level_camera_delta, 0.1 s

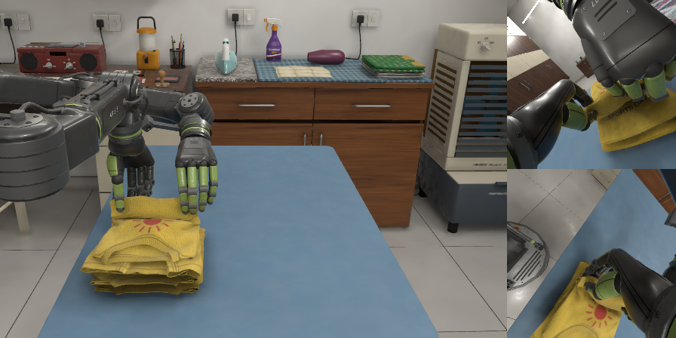R -241 427 872, 0 92 -39, -3 39 92, 4, tips 15 36 124, 27 53 125, 4 56 125, -13 51 122, -27 52 110. L -118 431 876, 3 91 -41, -8 41 91, 3, tips 16 -42 122, 18 -60 126, 4 -60 126, -12 -53 122, -28 -55 109. Base. Camera 517, 1 37 93, 100 -2 0

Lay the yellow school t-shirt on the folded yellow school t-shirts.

R499506512497500500496t504533484i493484493m500491496r501496498l500499500 L500506512497500500497t503477489i501520492m500511495r500500500l500500500 B500500500
